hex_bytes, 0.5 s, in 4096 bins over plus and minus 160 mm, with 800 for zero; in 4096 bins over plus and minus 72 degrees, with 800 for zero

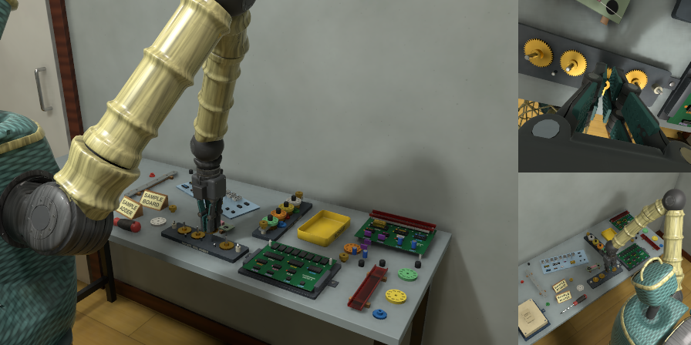R -137 643 1203, 0 100 1, 83 0 -56, 7. Base. Camera 715, 0 38 93, 100 0 0

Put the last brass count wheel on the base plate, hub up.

7FA801895800800800FFF800800800
